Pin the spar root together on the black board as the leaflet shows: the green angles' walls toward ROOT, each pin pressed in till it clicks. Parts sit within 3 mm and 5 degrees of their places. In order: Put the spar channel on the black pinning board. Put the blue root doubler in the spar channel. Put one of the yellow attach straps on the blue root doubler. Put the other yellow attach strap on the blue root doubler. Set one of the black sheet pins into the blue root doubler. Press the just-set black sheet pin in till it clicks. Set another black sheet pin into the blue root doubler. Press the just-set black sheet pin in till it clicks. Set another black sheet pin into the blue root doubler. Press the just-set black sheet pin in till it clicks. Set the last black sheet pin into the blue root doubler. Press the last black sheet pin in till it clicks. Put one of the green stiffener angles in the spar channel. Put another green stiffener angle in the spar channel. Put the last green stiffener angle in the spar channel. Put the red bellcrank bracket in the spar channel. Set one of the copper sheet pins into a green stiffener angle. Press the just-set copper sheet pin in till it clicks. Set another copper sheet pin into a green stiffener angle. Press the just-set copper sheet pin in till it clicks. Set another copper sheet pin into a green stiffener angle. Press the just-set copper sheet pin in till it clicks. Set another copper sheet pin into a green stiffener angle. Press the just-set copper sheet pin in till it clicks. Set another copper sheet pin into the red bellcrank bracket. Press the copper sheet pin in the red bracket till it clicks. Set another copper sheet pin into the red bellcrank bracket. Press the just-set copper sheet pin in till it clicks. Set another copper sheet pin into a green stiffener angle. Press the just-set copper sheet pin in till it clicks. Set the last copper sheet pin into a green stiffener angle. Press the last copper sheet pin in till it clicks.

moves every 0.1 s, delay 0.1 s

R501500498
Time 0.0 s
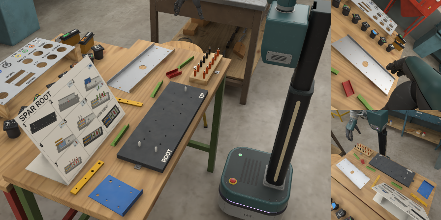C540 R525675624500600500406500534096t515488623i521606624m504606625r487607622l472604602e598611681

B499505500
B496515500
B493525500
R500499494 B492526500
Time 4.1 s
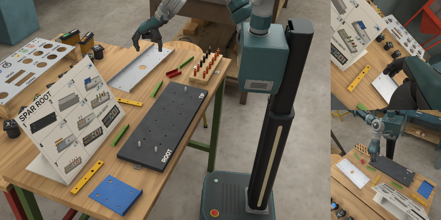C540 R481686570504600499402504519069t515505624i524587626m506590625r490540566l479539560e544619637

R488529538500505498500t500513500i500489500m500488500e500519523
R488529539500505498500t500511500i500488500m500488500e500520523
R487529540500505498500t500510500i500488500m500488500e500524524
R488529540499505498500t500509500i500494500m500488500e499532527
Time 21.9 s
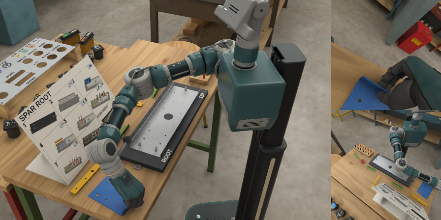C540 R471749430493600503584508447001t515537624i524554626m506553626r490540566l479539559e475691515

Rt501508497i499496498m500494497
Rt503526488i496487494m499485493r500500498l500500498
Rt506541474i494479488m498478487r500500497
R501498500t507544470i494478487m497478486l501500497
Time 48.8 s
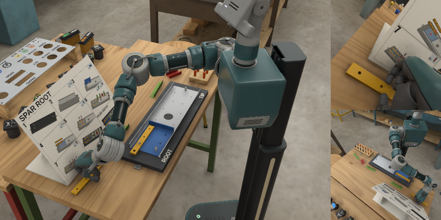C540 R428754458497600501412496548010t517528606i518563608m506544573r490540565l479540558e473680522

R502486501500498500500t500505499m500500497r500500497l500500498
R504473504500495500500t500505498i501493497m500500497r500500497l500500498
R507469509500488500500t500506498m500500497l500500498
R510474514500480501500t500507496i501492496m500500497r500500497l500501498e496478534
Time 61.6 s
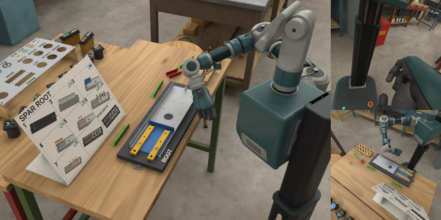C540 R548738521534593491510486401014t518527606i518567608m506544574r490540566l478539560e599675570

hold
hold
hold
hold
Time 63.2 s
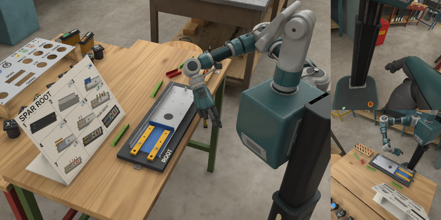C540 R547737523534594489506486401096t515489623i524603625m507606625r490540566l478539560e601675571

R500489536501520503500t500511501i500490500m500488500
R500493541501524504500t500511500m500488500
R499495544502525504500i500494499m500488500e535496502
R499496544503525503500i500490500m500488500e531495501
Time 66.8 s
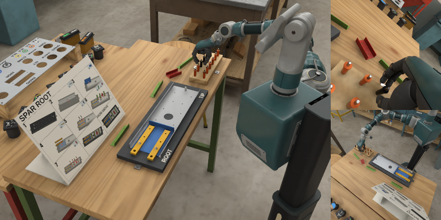C540 R542738629495600502408494540024t515528624i523566625m506566625r490540566l479539560e630669571

hold
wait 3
R500498498
R499498498
hold
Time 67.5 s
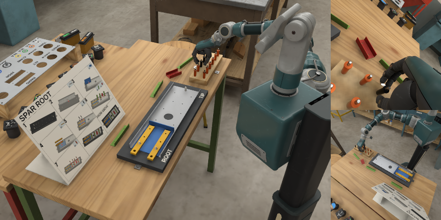C540 R542738629495600502408494540024t515528624i523566625m506566625r490540566l479539560e630669571

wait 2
R500499498t500504500i500496500m500495500
hold
Rt500504500m500495500
Rt500503500i500496500m500495500
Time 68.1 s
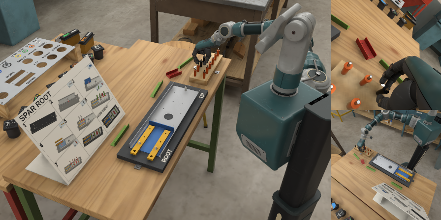C540 R542738629495600502408494540017t515531624i523563625m506562625r490540566l479539560e630669571

Rt500503500i500496500m500495500
Rt500503500i500496500m500495500
Rt500503500i500496500m500495500
Rt500503500i500496500m500494499
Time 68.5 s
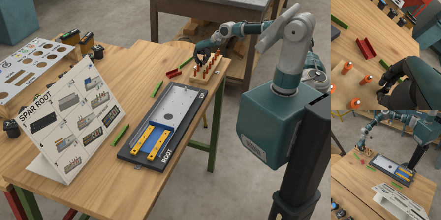C540 R542738629495600502408494540009t516534624i523559625m506557626r490540566l479539560e630669571

Rt499499500i500496500m500500499
Ri500496500
Ri500495500
Rt500502500i500498500m500499500
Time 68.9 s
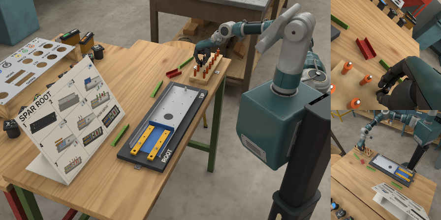C540 R542738629495600502408494540008t515533624i523554625m506557625r490540566l479539560e630669571

Rt500506499i500500499m500497499r500500498l500500498
Rr500500497
R500490498i500499499m500497499l501500497
R500474498r500500497
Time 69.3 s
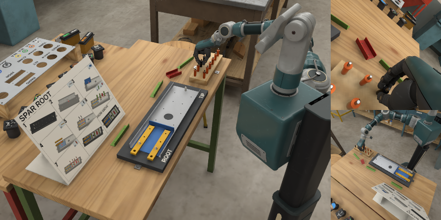C540 R542738629495600502408494540005t515535624i524553625m507556625r490540564l478539558e630668571

R498459496r500501498l501501498e502480497
R495452490m499496499r500501498l500501498
R489457479
R483471466
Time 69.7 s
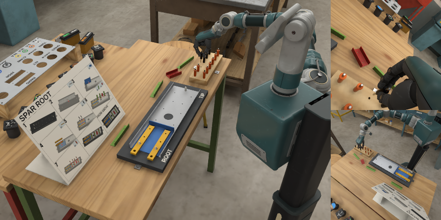C540 R541721626494600503408494540005t515535624i524553625m506556626r490541561l479540556e632658569

R478486457
R476497453
R476502452e493492499
R476504452e492499501
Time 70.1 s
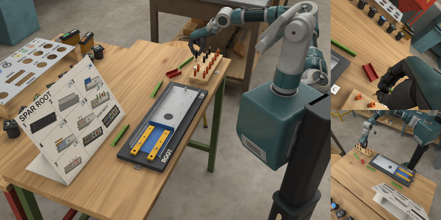C540 R532716608495600502408494540004t515535624i524553625m506556626r490541561l479540555e630651568

R476504452
R476503452
R475503451
R475503451
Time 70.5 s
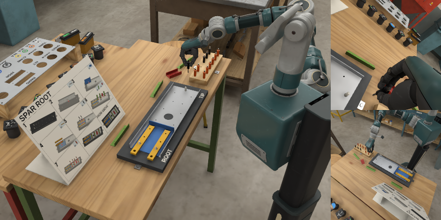C540 R521718588495600502408495539004t515535624i524552625m506556626r490541561l479540555e623648568

R475503452e473490497
R476504453500500501500e471491496
R476504452e469495496
R476503451e467497495
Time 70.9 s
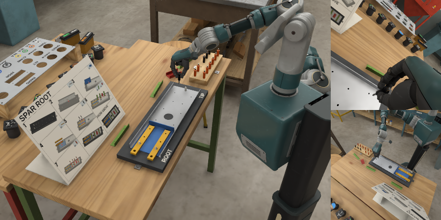C540 R510720567495600502408494539004t515535624i524552625m506556626r490541561l479540555e611644566

R476504452e465498494
R476504452e463500492
R476504452e462501490
R476503451e460501487
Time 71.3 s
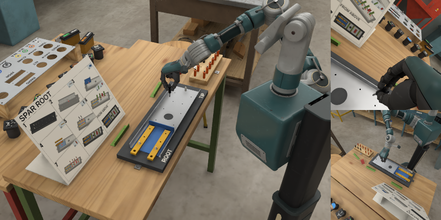C540 R500722547495600502408494539004t515535624i524552624m506556626r490541561l479540555e595643562

R476503451e460502485
R476504452e460503483
R476504453e460503480
R476504452e460504477
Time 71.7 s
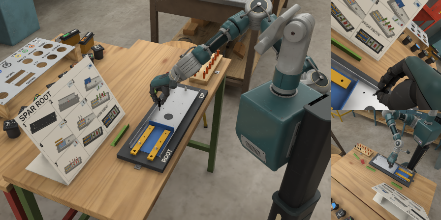C540 R488724524495600502408495539004t515535624i524552624m506556626r490541561l479540555e577644555

R477504453500500501500e462508477
R478505456e466522483
R482508465e474533492
R488512476e481537497
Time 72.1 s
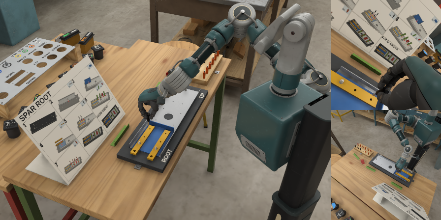C540 R479726507495600502408494539004t515535624i524552625m506556626r490541561l479540555e563652547

R494511487t498504499m500496498e489526499
R499506494e496512500
hold
hold
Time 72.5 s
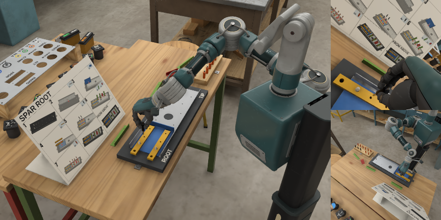C540 R477730502494600502408494539004t514535625i524552624m506556626r490541561l479540555e560659547

hold
hold
R501500500
R501500501
hold
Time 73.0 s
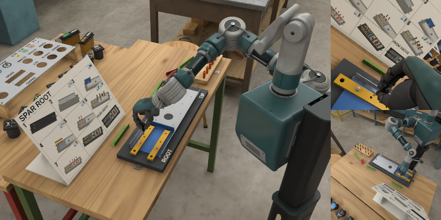C540 R477730502494600502408494539004t514534625i524552624m506556626r490541561l479540555e560659547

R501500500
R501500499
hold
hold
R501502498501500499500
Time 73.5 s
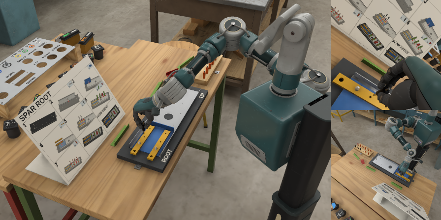C540 R477730503494600502408494539004t514534625i524552624m506556626r490541561l479540555e560659547

R501504497501501498500e497510500
R500504497e498515502
R500503499e500513503
R500503499e501511503
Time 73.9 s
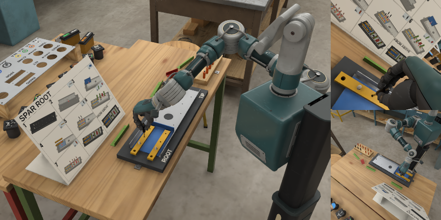C540 R477732502496600503408495540004t514534625i524552624m506556626r490541561l479540555e559663548

R501503499e501511503
R501504499e501512503
R501503499e501512503
Re501508502
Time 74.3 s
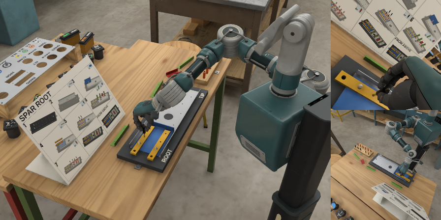C540 R477733502496600503408495540004t514534625i524552624m506556626r490541561l479540555e559668549

hold
hold
hold
R500502499t500505498r500501499e500506501
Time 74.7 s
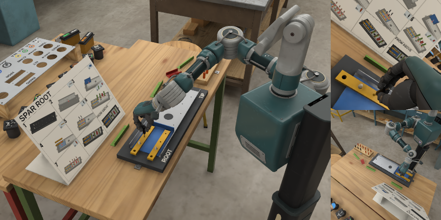C540 R477733502496600503408495540004t514534625i524552624m506556626r490541561l479540555e560669549

R500504500t500507498i499499500m500495498r500501498l500500499e501511502
R500505500t500508498m500495497l500501498e501514502
R501504499t500509498i499498500m500494497r500501497e500514501
R501506499t500510497i499497499m500493497l500501498e501515502
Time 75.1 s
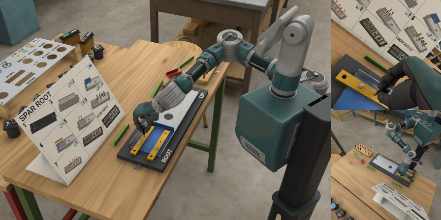C540 R477734502496600503408495540003t515535624i523552625m506556625r490542559l478541554e560674549

R501509499t500511496i499496498m500492496r500501498l500501498
R501510499t500513496i499495498r499501498e501515501
R501508499t500515495i499495498m499491496e502516501
Rt500516495i499494498m499490496l500500499e502513501
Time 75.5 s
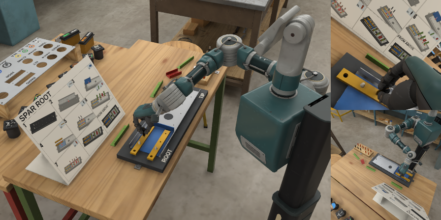C540 R477737502496600503408495540002t515536624i523551624m507555625r490543556l478542552e560679550

hold
Rm499490495
Ri499495498
Rt500512496i499497498m500492496
R500502499t500504499i500499500m500497499
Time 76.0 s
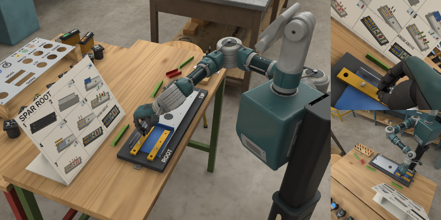C540 R477737502496600503408495540001t515537624i523550624m505555625r489543556l478542551e560680550

R500500499t500499500i500501500m501501500e500506500
R500499499t500498500i500501500m500501500e502512501
R500497499t500498500i500502500m500502500e502511501
R500491499t500498500i500503500m500502500e501507500
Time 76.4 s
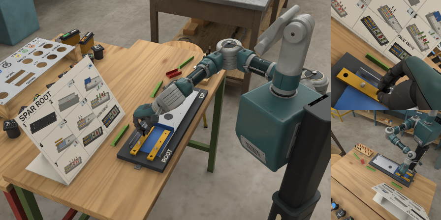C540 R477736502496600503408495540006t515534624i523552624m506557625r489543556l478542551e561684550

R501483499500500499500t500495500i500508500m500506500r500499501l500499501e501500501
R504480498498500497500t500491500i500513500m500508500r500500503
R507482497497500496500t500493500i500512501m500507500r500499504l501498505
R510489496498500497500t500498500i500507501m500504500l501499503
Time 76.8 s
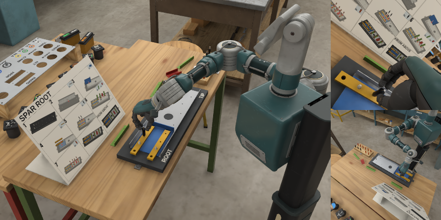C540 R478730502499600501408499540021t515527624i523562625m506564625r490543558l477541552e561682550

R512497495m500501500r500498506l501499506
R509503496
R504508498r500499504l501499504
R500509499r500500502
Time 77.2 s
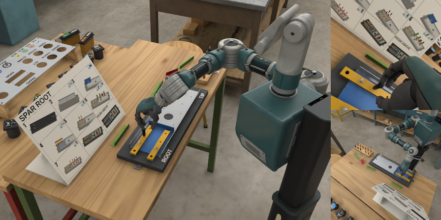C540 R482729500501600500408501540025t515527624i523567625m506567625r490541564l478539558e562683551

R500509499e501513499
R501509499
R501509499
R502510500
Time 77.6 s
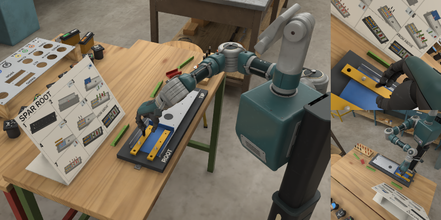C540 R482732500500600500408500540023t515527624i523565625m506566625r490541565l479539559e562686551

R502513501i501501501
R502515501i501502501m501502501
R501514500i501503501m501502501
R502512499
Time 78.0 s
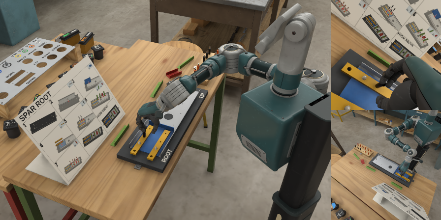C540 R482734501499600500408499540022t515527624i524564625m506565625r490541566l479539559e563688551

Ri500504502m500503502
Ri500505502
Rm500504502
R501510499i500506502
R501505499
